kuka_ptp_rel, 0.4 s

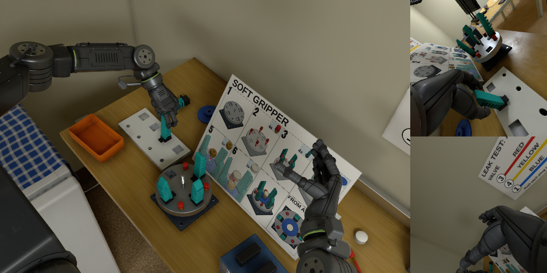R joints 8 53 3 117 107 -31 62, 515 -230 443, 17 97 17, 98 -15 -15, 81, tips 13 -10 103, 18 89 104, 3 90 105, -11 90 102, -24 88 86. L joints 68 39 -90 52 125 -64 -97, 576 243 97, 6 -1 -100, 6 100 0, 38, tips 12 -14 104, 20 -65 106, 5 -64 105, -9 -34 55, -19 -34 49. Torso joints 918. Base. Camera 118 -403 998, 43 45 -78, 72 -69 0

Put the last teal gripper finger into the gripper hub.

R: PTP_REL {A1 0.00, A2 -0.04, A3 -0.02, A4 -0.03, A5 0.00, A6 -0.01, A7 -0.06}
L: PTP_REL {A1 0.61, A2 -0.53, A3 -2.48, A4 -0.98, A5 2.32, A6 0.76, A7 -1.28}
L: GRIP(38.0)
